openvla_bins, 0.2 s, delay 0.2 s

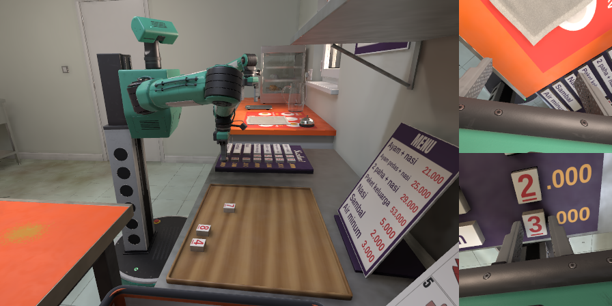R -24 15 1153, 2 95 32, -10 32 -94, 34. L 112 -313 1468, 1 95 31, 58 25 -78, 110. Base. Camera 424, -2 -95 -32

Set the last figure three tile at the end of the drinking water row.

130 107 114 128 131 129 79 128 128 128 128 128 128 255 128 128 128
